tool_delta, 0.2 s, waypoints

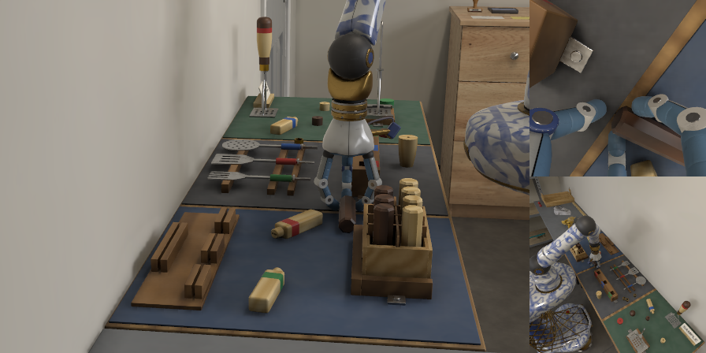R 143 493 1353, 1 100 0, -8 0 -100, 29, tips 0 -21 146, 22 11 146, -20 10 146. Base. Camera 512, 0 32 95, 100 0 0

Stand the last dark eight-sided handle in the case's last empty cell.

R500501486498500500499t500499500i497500501m500501500 B500500500
